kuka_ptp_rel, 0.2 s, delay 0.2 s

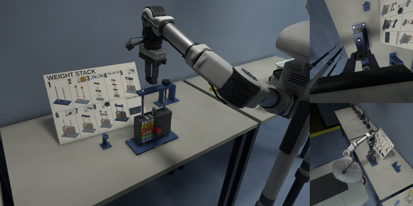R joints -97 111 70 87 69 109 -86, 566 383 304, 1 0 -100, 100 -1 1, 33. Torso joints 621. Base. Camera -92 843 652, 70 -52 -49, -57 -82 4

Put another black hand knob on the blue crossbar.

PTP_REL {A1 -0.01, A2 -0.09, A3 0.10, A4 -0.04, A5 0.12, A6 -0.07, A7 0.12}
GRIP(1.4)
